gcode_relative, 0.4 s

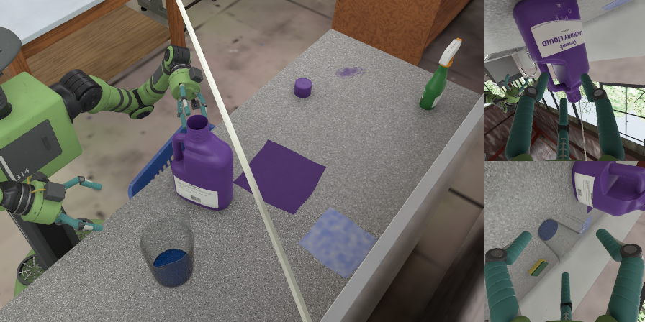R 422 -25 190, 42 63 -65, -39 78 50, 102. L 362 353 154, 79 -59 -15, 57 80 -18, 56. Camera 1033 -273 1070, -40 50 -77, 78 63 1

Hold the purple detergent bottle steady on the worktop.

T1 G91 G1 X-9.7 Y35.8 Z54.3 A10.8 B12.6 C-14.1 S90.9
T2 G91 G1 X13.2 Y72.6 Z-9.3 A-1.7 B16.6 C13.5 S72.8
